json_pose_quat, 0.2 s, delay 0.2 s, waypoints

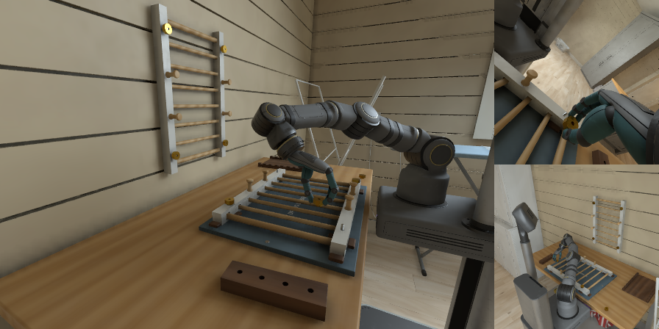R 304 404 103, -15 2 -99, -98 13 15, 20, tips 12 22 105, 20 54 106, 5 55 105. Base. Camera 207 930 309, 46 -85 -24, -88 -47 0
{"arm": {"position": [0.304, 0.404, 0.103], "rotation": [0.048, 0.659, -0.749, -0.058], "gripper": 0.020, "thumb": [0.012, 0.022, 0.105], "index": [0.020, 0.054, 0.106], "middle": [0.005, 0.055, 0.105]}, "base": [0.000, 0.000, 0.000]}

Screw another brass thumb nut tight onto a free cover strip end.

{"arm": {"position": [0.255, 0.417, 0.095], "rotation": [0.058, 0.733, -0.676, -0.052], "gripper": 0.006, "thumb": [0.013, 0.031, 0.103], "index": [0.019, 0.048, 0.105], "middle": [0.005, 0.053, 0.104]}}
